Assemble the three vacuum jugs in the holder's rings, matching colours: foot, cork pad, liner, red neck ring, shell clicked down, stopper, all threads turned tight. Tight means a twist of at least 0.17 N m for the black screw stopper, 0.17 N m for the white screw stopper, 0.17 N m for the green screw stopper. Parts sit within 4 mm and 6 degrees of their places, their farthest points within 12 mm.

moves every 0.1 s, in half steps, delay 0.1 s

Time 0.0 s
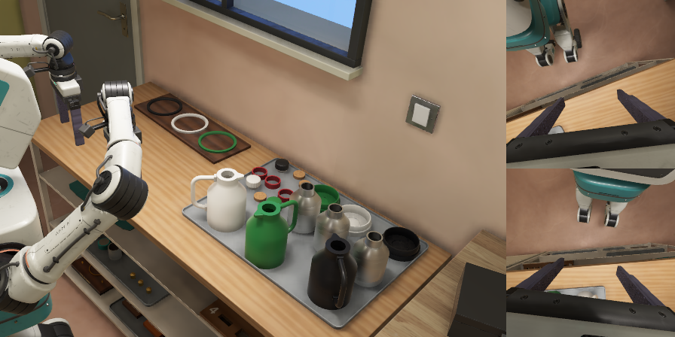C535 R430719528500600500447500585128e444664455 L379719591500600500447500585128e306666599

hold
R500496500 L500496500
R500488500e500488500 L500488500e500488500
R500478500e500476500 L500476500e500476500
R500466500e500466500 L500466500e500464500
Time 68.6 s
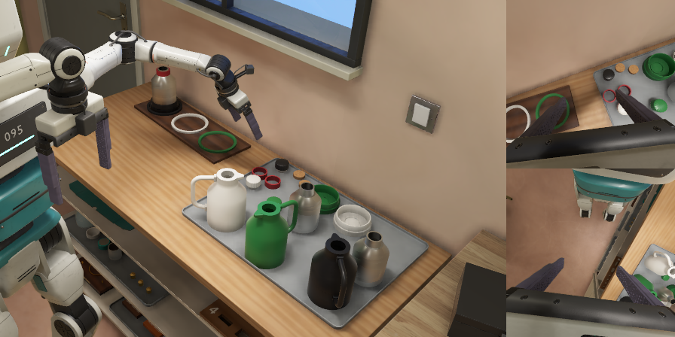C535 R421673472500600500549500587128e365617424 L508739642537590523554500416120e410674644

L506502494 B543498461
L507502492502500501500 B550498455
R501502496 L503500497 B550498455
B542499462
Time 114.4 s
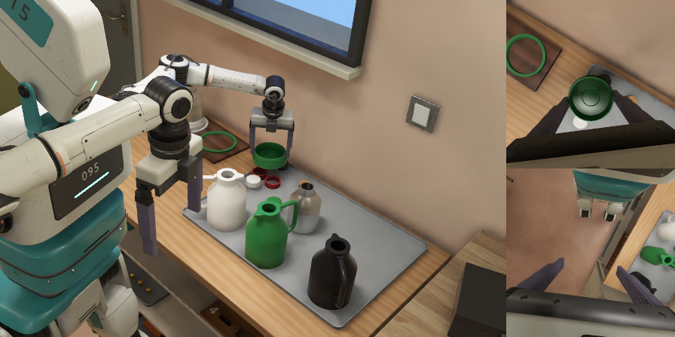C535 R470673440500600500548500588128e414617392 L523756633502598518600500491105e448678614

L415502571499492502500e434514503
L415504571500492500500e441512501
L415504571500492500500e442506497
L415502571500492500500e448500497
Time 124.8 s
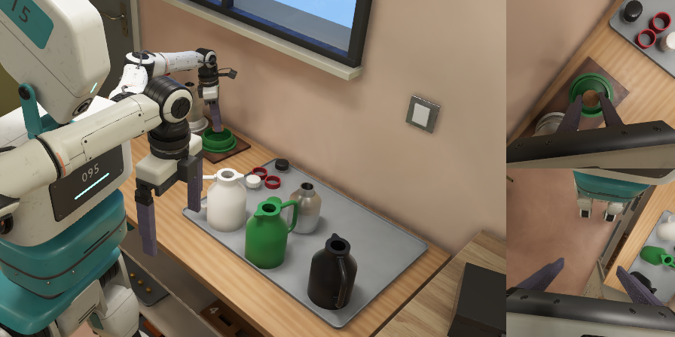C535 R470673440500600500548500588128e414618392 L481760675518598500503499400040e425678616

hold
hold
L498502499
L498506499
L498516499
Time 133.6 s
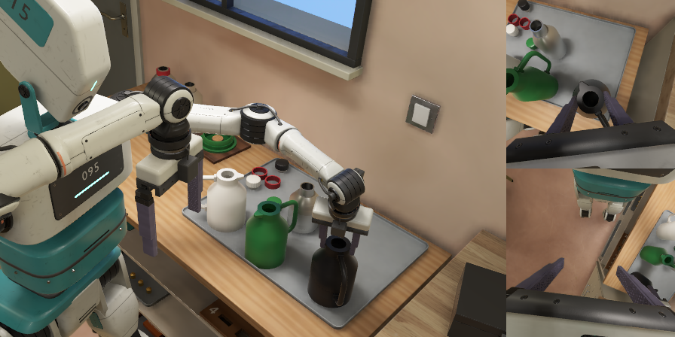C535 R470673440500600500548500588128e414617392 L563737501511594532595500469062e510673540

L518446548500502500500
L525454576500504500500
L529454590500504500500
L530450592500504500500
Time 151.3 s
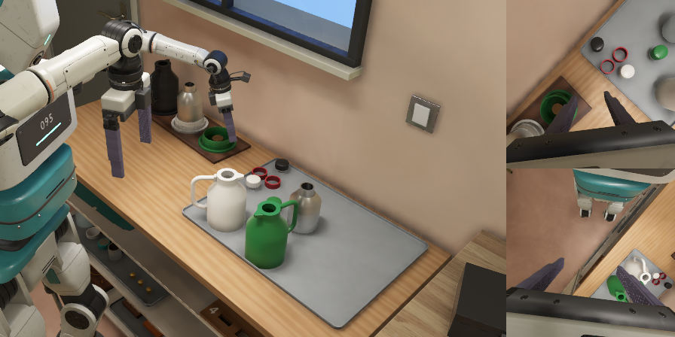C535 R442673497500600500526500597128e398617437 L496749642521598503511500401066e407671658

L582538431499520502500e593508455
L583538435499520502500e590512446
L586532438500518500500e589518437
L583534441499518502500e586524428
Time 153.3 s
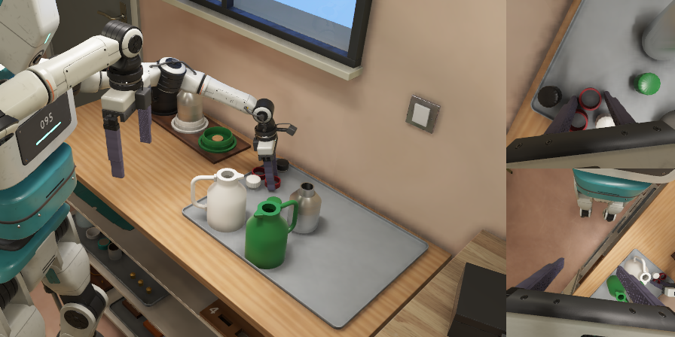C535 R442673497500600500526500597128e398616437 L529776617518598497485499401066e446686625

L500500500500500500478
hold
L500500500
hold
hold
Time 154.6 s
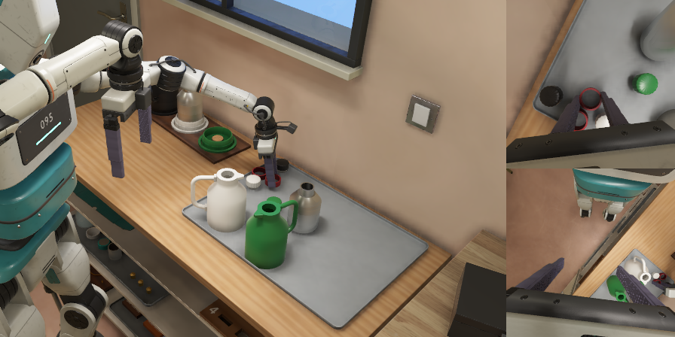C535 R442673497500600500526500597128e398616437 L529774617518598497485499401051e446684626

L458440518
L436456527
L421464541
L415464552
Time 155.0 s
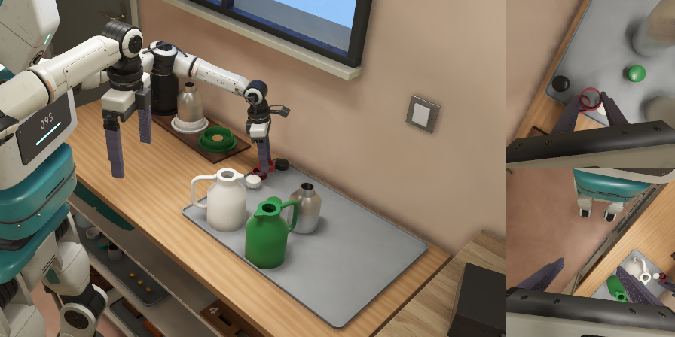C535 R442673497500600500526500597128e398616437 L521761621518598497485500401051e437677638

L414464560
L417462565
L420462568
L422462569
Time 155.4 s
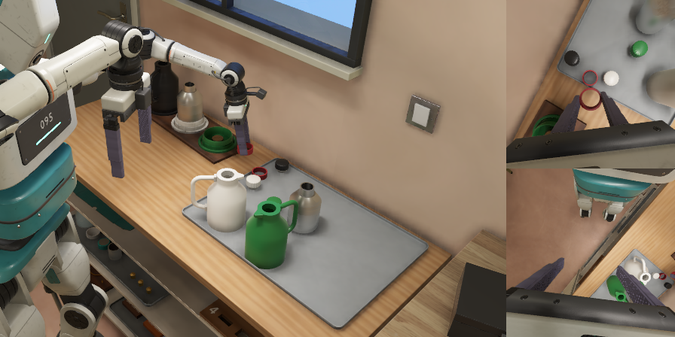C535 R442673497500600501526500597128e398616437 L503752634519598497485500401051e419673652

L425462572
L426464574
L430464576e424496519
L431462578e428500514
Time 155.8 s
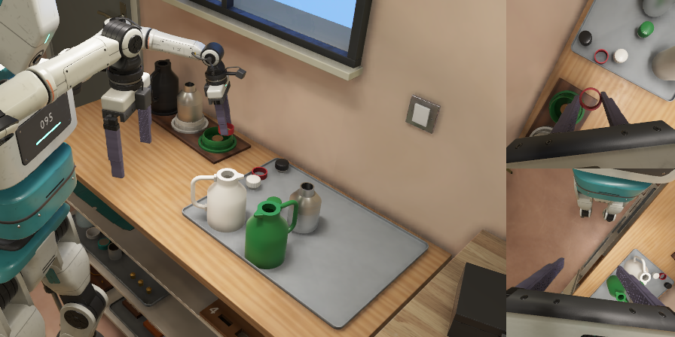C535 R442673497500600500526500597128e398616437 L487744650518598497485499401051e401669659

L433462581e436502508
L435464581e444500504
L438464583e454500499
L442464586e460500499
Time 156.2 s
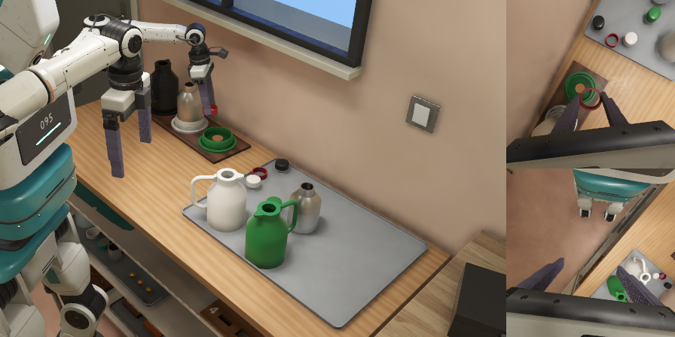C535 R442673497500600500526500597128e398616437 L473736667518598496485499401051e386669662

L443464588
L445464589
L452472593
L460482594
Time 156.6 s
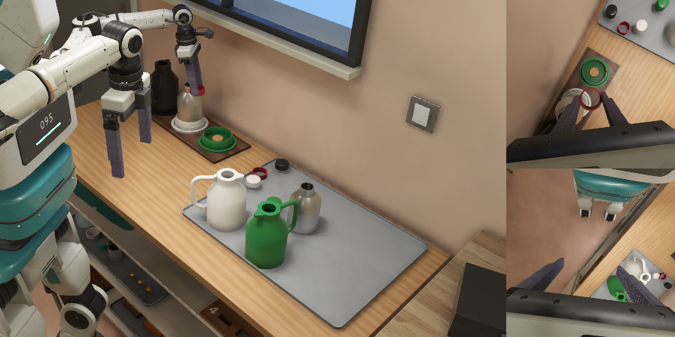C535 R442673497500600500526500597128e398616437 L462729684518598496485499401051e379669662

L471494579
L480502561
L490514535
L497522514
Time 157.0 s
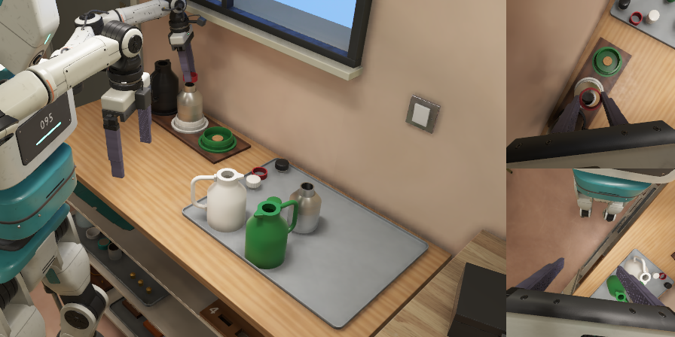C535 R442673497500600500526500597128e398616437 L454725703518598496485498401051e382668662

L501518503e501508503
hold
hold
hold
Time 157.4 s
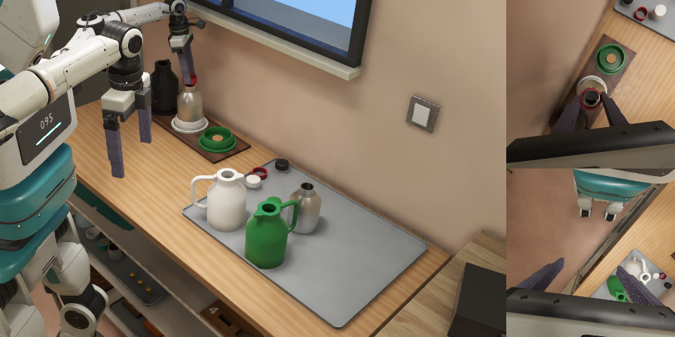C535 R442673497500600500526500597128e398616437 L454729706518598497485499401051e383669662

L498502499
L496506499500498500500
L498510499
L500512500
L500516500
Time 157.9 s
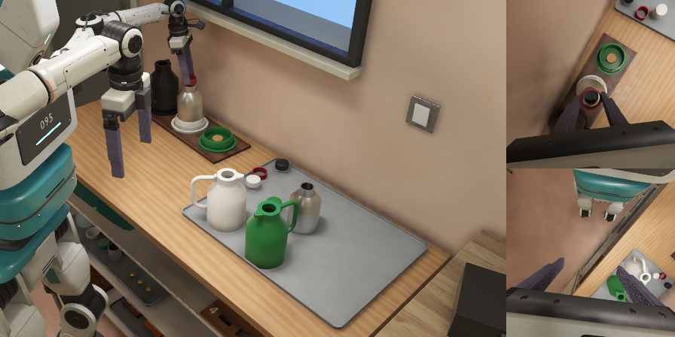C535 R442673497500600500526500597128e398616437 L453730706518598497486499401051e382669662

L500518500
L500516500
L500514500
hold
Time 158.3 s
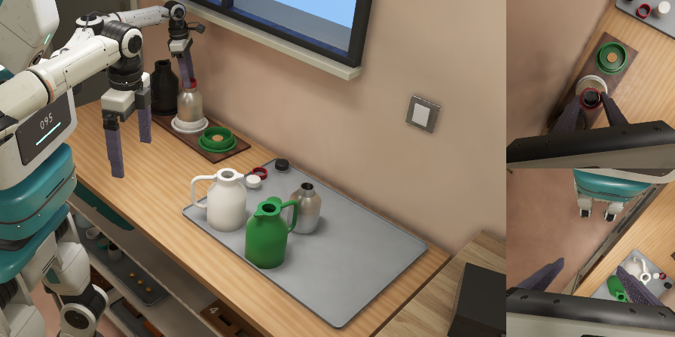C535 R442673497500600500526500597128e398616437 L453733705518598497486500401051e382670662

hold
hold
L499516502
L499524502
L500534500
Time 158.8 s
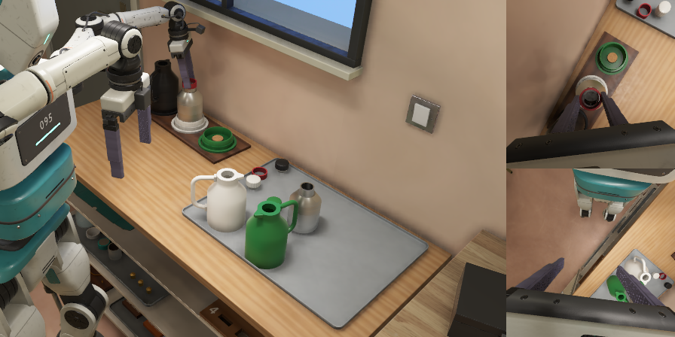C535 R442673497500600501526499597128e398616437 L453734706518598497486500401051e382670662

L500538500
L500536500
L500532500
hold
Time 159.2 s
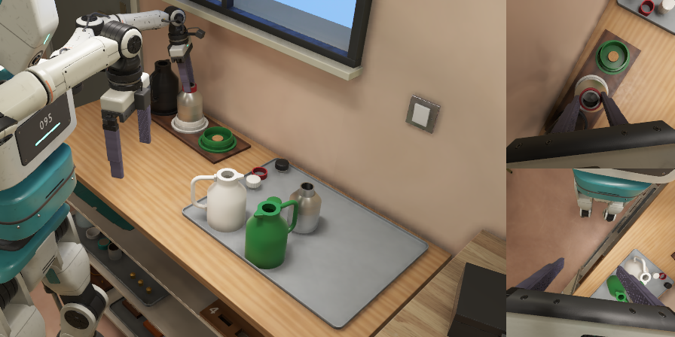C535 R442673496500600501526499597128e398616437 L453737705519598497486500401051e382670662

hold
L499524502
L499518502
L499510502
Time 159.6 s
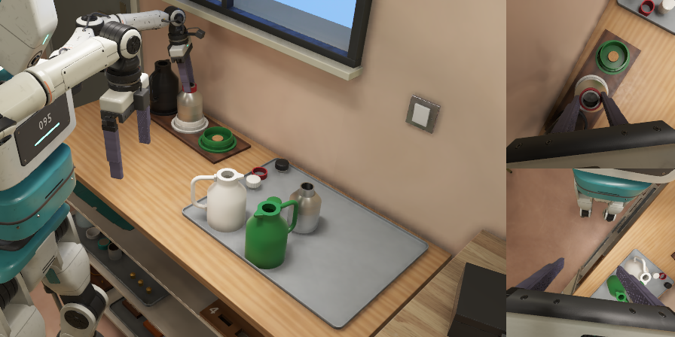C535 R442673496500600501526499597128e398616437 L453737705519598497486500401051e382670662

L499504502
hold
hold
L498502499
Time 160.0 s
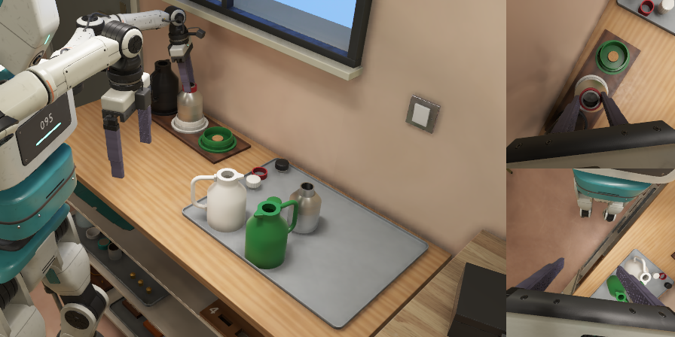C535 R442673497500600500526500597128e398617437 L453737706518598497486499401051e382670662

hold
hold
L499502502500500500515
hold
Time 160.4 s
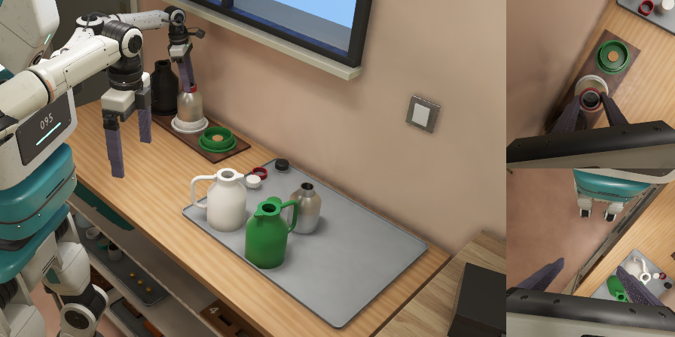C535 R442673497500600500526500597128e398616437 L453737705518598497486500401051e382670662

hold
hold
hold
hold
L501498498
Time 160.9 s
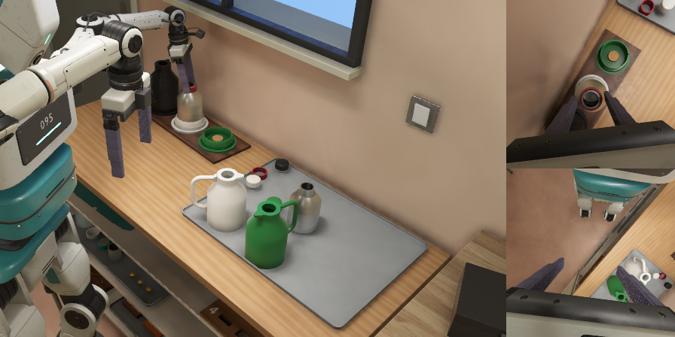C535 R442673497500600500526500597128e398616437 L453738706518598497486499401066e382670662

L500486500
L500472500
L501460492e497500501
L505454479e494502500
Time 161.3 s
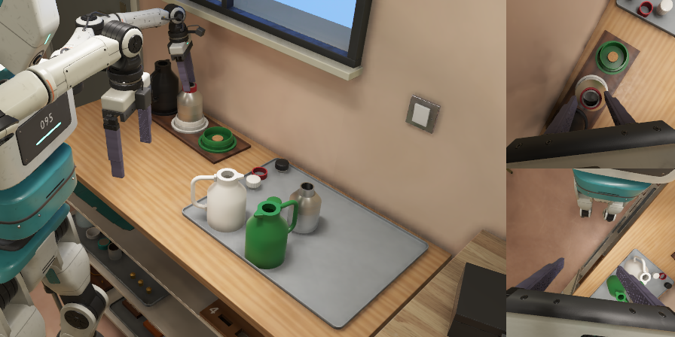C535 R442673497500600500526500597128e398616437 L453735706518598497486500401066e382669662

L516462453e485502499
L526476424501500498514
L530488405
L531494396499500497500
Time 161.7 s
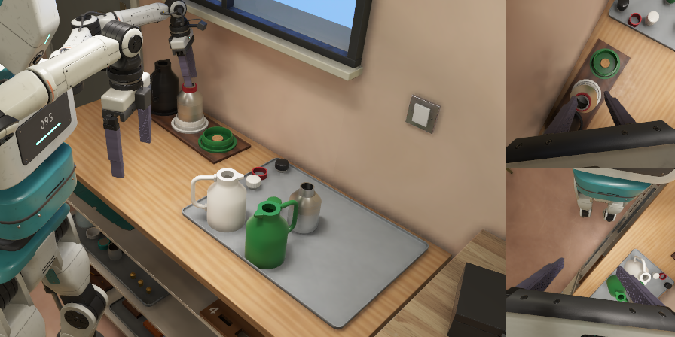C535 R442673497500600500526500597128e398616437 L456727698519598497486500401066e378669661

L534496393497500495500
L534496393497500495500e496504501
L535496391e506508502
L535498391497502497500
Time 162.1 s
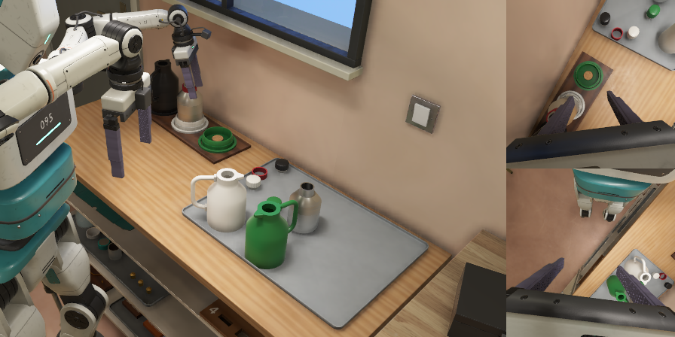C535 R442673497500600500526500597128e398616437 L463725673522598498486501401080e375669661

L534498393497502497500
L534496393497500495500
L534496393
L534496393499500497500
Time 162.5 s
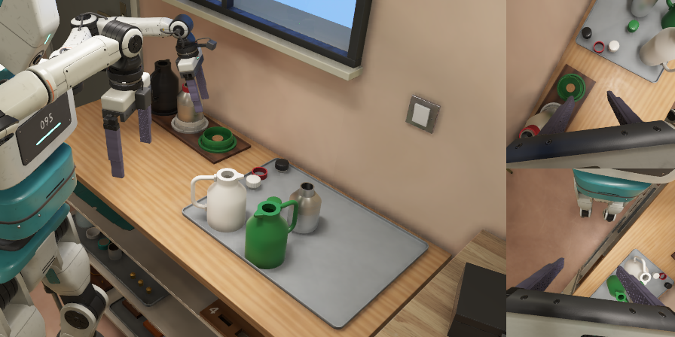C535 R442673497500600500526500597128e398616437 L470725649524597497486500401080e380669662

L534498393499500497500
L534498393497500495500
L534496393
L534496393499500496500
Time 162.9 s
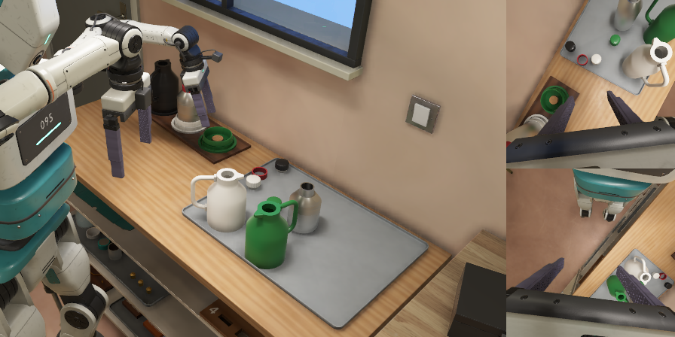C535 R442673497500600500526500597128e398616437 L476724626527596497486500401080e392668661

L534496393499500496500
L534496393497502495500
L534496393
Re500500500 L534496393499500497500e592496459
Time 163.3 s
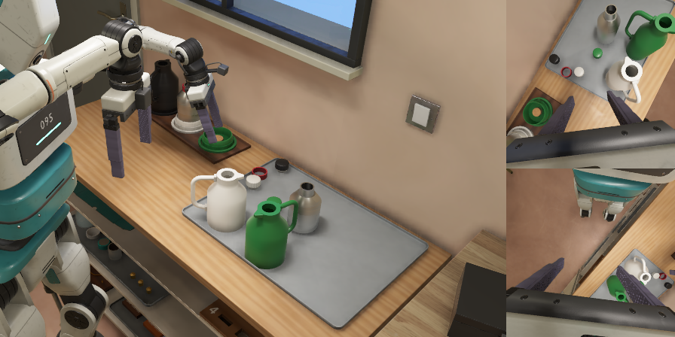C535 R442673497500600500526500597128e398616437 L483723602530595496486500401080e410669656

L534496393499500496500
L532496399499500496500
L524502415499500496500
L520508435
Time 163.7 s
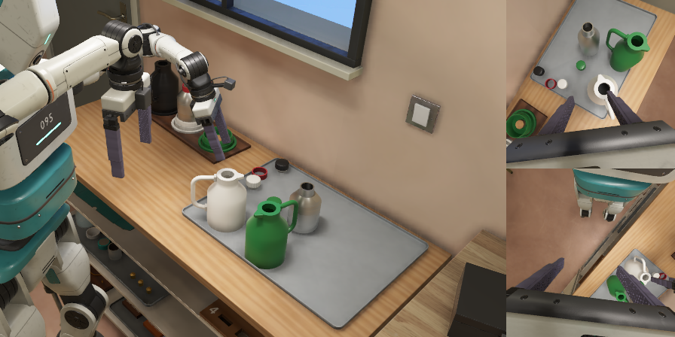C535 R442673497500600500526500597128e398616437 L489722581531595496486500401080e430669645

L512518464
L504524487498500499500
L501516498
hold
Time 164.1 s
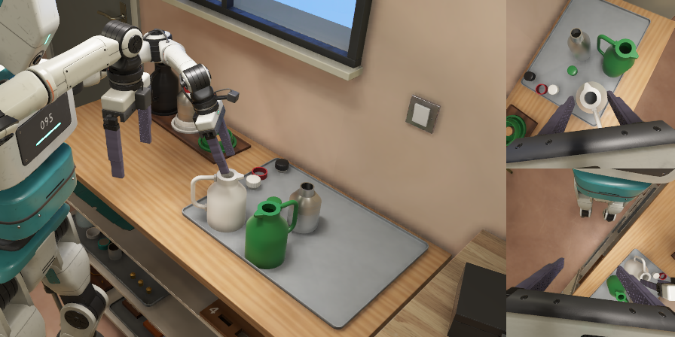C535 R442673497500600500526500597128e398616437 L492725570533594496486501401080e437670639

hold
L501510503
L501520503
L503530503
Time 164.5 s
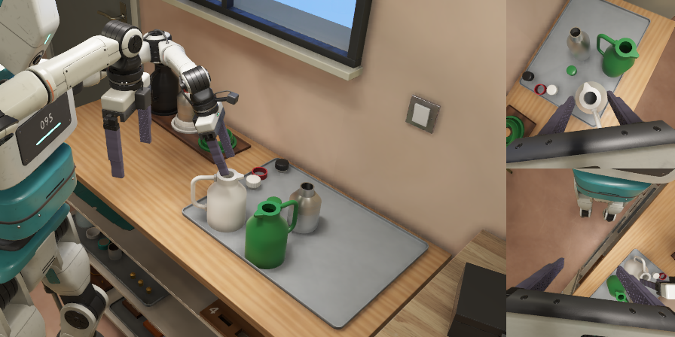C535 R442673497500600500526500597128e398616437 L492727570533594495486500401080e436670639

L503538503
L501542503
L499538502
L500528500
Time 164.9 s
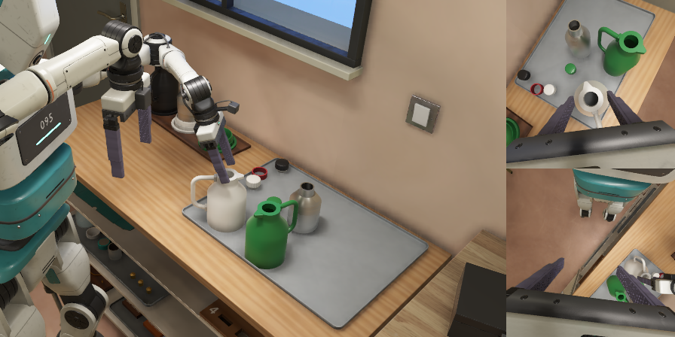C535 R442673497500600500526500597128e398616437 L493735570533594495486500401080e436673640

L500518500
L500510500
hold
hold
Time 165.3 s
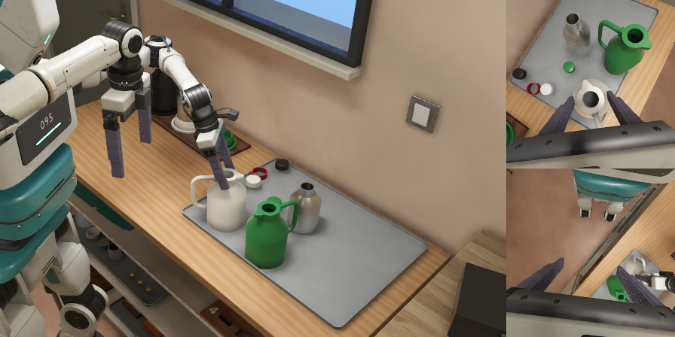C535 R442673497500600500526500597128e398616437 L493739570533594495486500401080e436674640

L500498500500500500473
hold
hold
hold
L500500500
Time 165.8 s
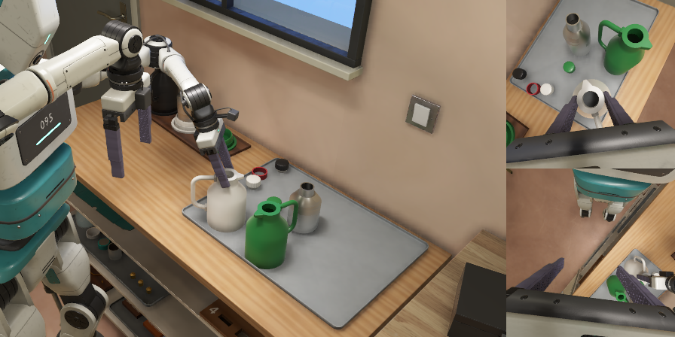C535 R442673497500600500526500597128e398616437 L493739570533594495486500401061e436674640

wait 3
L500488500
L500472500
L498454506
L494448519500496500500
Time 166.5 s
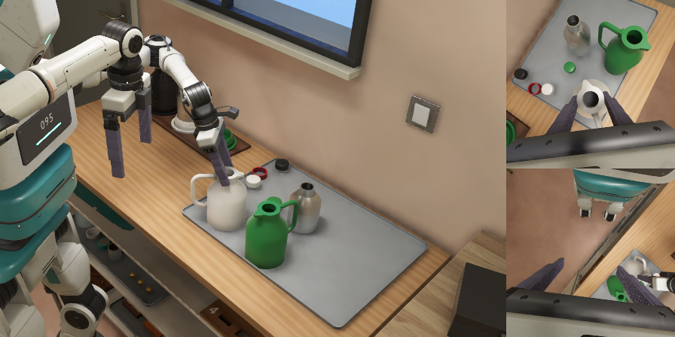C535 R442673497500600500526500597128e398616437 L493737571533594495486500401061e436674640

L487452546500488500500
L478460573500484500500
L472464588500480500500
L470464595500478500500
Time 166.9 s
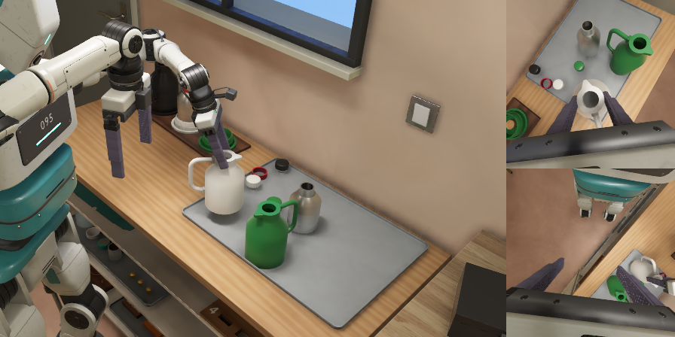C535 R442673497500600500526500597128e398616437 L490727580533594498493500400061e429671646

L469462597500478500500
L469462597500478500500
L471462598502478501500
L470462595502478501500
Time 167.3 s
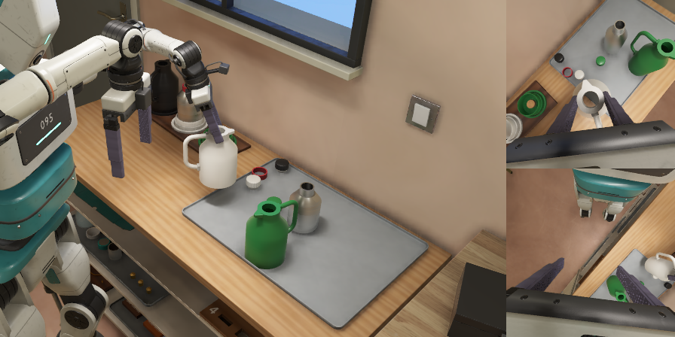C535 R442673497500600501526500597128e398616437 L485720598533594502507499400061e413669655

L469462597502478501500
L469462597500478500500
L469462597500478500500e440506514
L469462597502478501500e448510510
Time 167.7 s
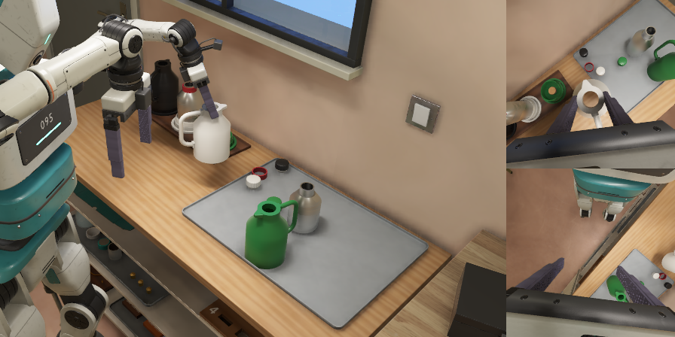C535 R442673497500600501526500597128e398616437 L479712620532594508524500403061e399668660

L469462597502478501500e456508506
L469462597500478500500e459506503
L469462597500478500500e466508501
L469462597502478501500e477506501
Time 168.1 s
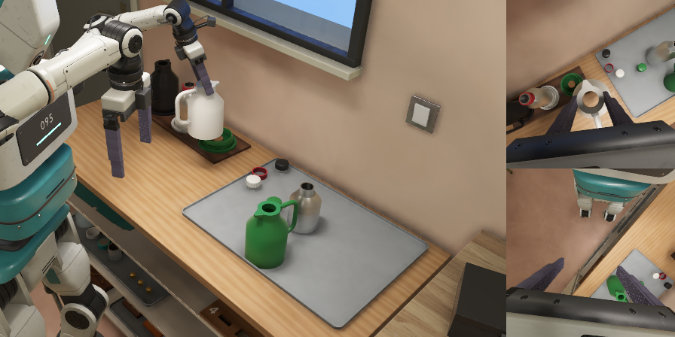C535 R442673497500600500526500597128e398617437 L473704641530594513539500408061e388670661

L470462595503478499500
Re500500500 L470464595501478498500e477490501
Re498500499 L469464597500478500500e475474500
L467464597502478501500e480464497
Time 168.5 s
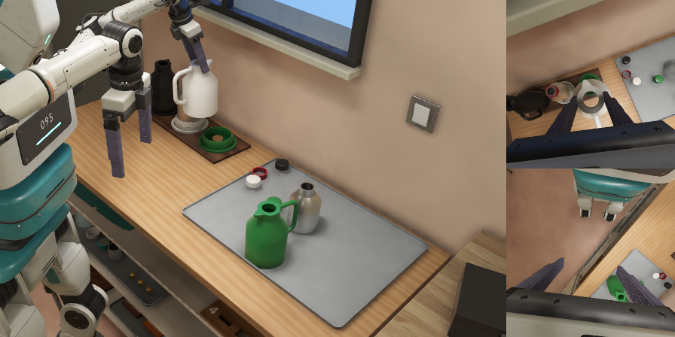C535 R442673497500600500526500597128e398616437 L466695665528594518555499417061e383670662

L467470597502478501500e478462497
L469476599503476499500e480458496
L468482601501476498500e489466496
L467488597501478498500e503484499
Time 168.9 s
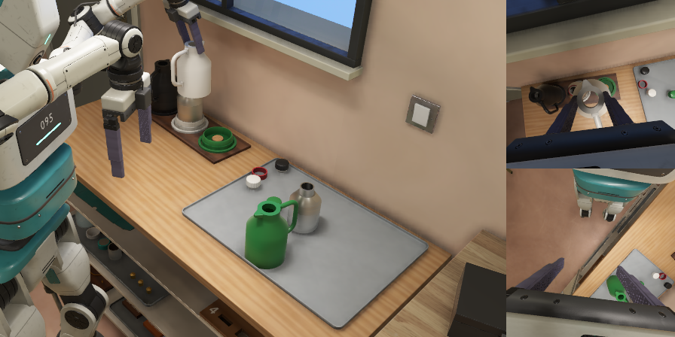C535 R442673497500600500526500597128e398616437 L459689687524594522569500427061e378662661

R500500500 L474496578502482501500
L483506556502488501500
L492516531502494501500
L496522511
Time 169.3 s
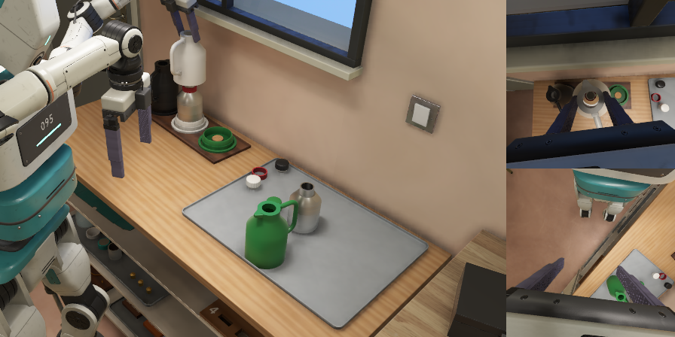C535 R442673497500600500526500597128e398617437 L454688705521594526578500437061e379660661

L500514500
hold
L499498497
hold
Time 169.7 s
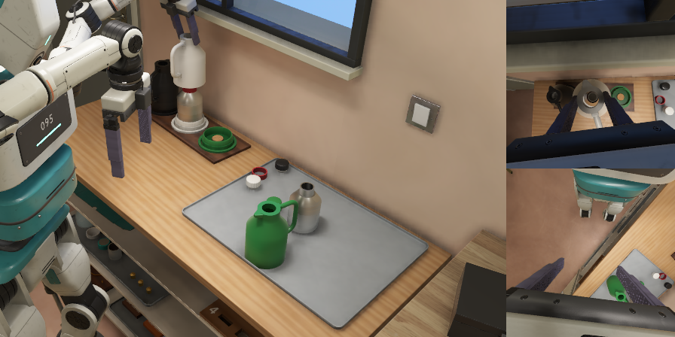C535 R442673497500600500526500597128e398617437 L454692706520594526578500438061e378660661

L498500499
L500510500
L500522500
L499542497
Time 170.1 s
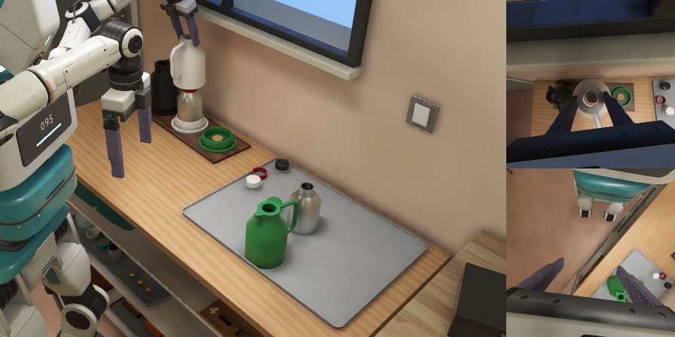C535 R442673497500600500526500597128e398617437 L453693706520594526578500438061e377660661

L499562497
L498570499
L498570499e485516501
L499570497
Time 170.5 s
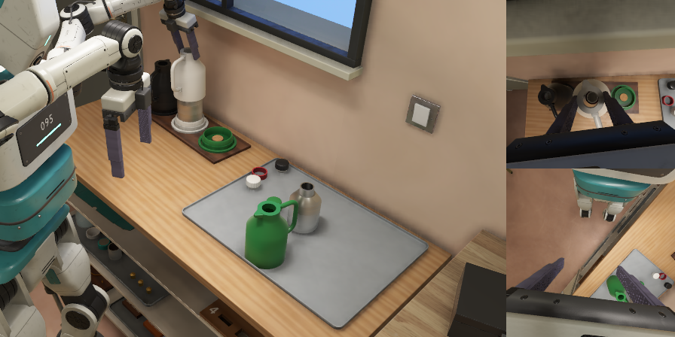C535 R442673497500600500526500597128e398617437 L453705706521594526578500438061e373661660

L501570498
L498564499
L501552498
L499538497
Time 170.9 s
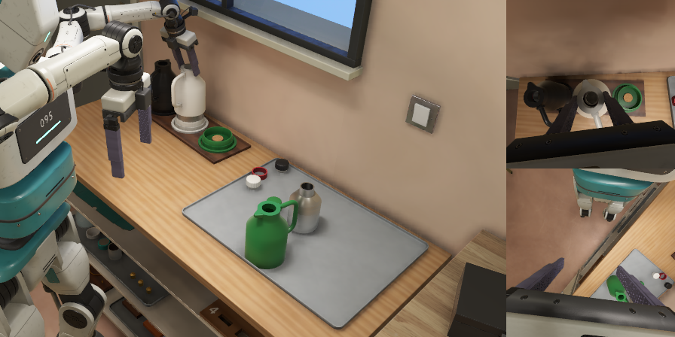C535 R442673497500600500526500597128e398615436 L453721706521594526578500438061e370663660

L498528499
L498522499
L500520500
L500518500
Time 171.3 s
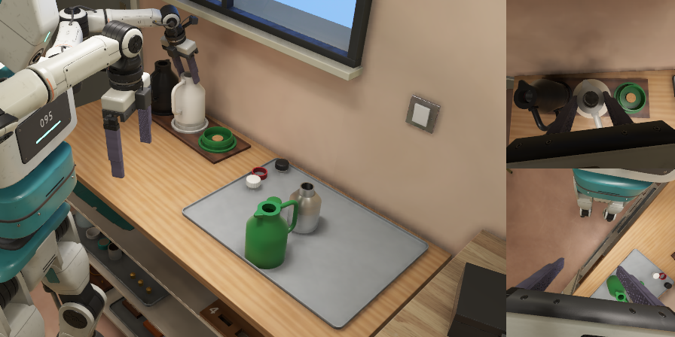C535 R442673497500600500526500597128e398615436 L453728706520594526578500438061e370664660

L498516499e500508500
hold
L501500498
hold
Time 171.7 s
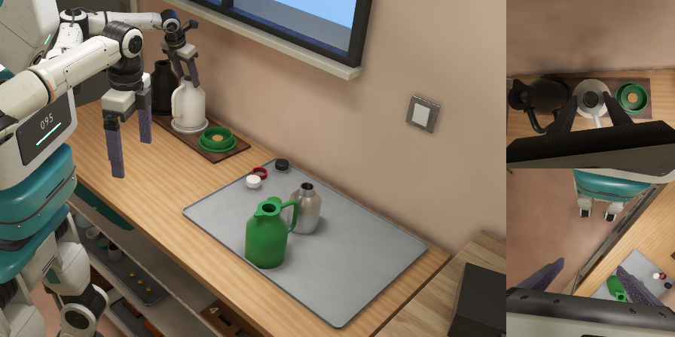C535 R442673497500600500526500597128e398616437 L453732706520594526578500438061e370665660

hold
L500506500
L500514500
L500522500
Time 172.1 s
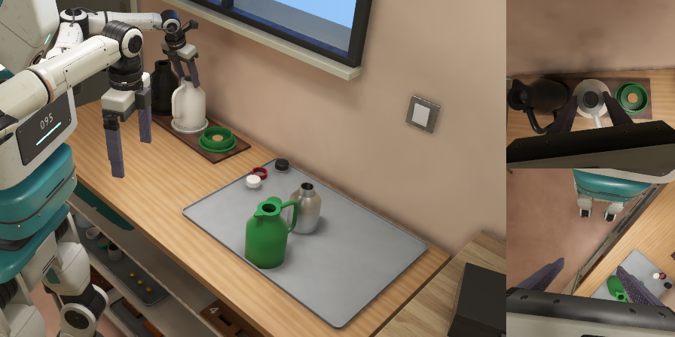C535 R442673497500600500526500597128e398616437 L453732706520594526578500438061e370665661

L501532503
L501540503
L503546503
hold
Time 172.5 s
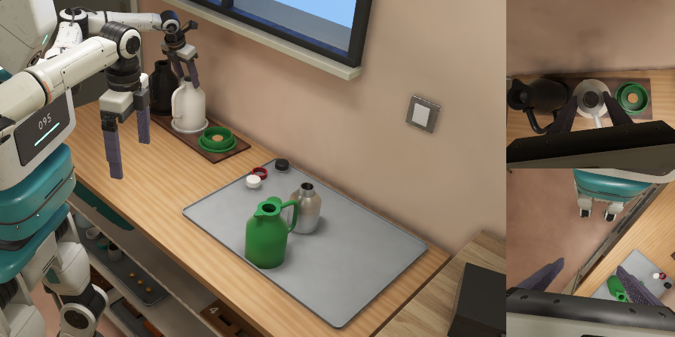C535 R442673496500600501526499597128e398616437 L453733706521594527579500438061e371665661

L504508506
hold
hold
hold
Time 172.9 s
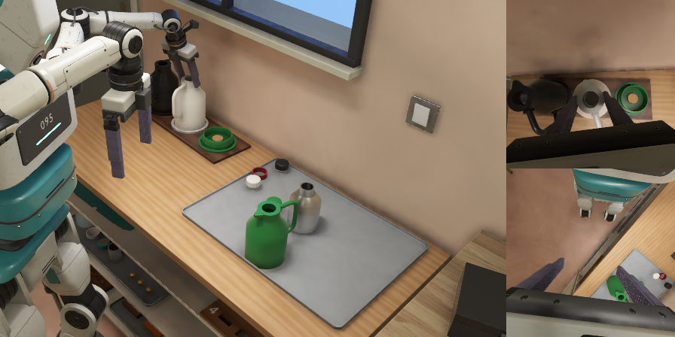C535 R442673497500600500526500597128e398616437 L454732707520594526579500438061e371664661

R501500503
hold
L501506503500500500500
L499504502
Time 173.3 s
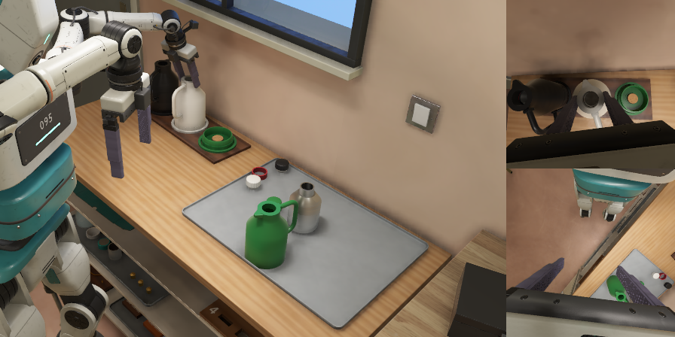C535 R442673497500600501526499597128e398616437 L453732706520594526579500438061e371664661

L500504500
L500502500
L500498500
hold
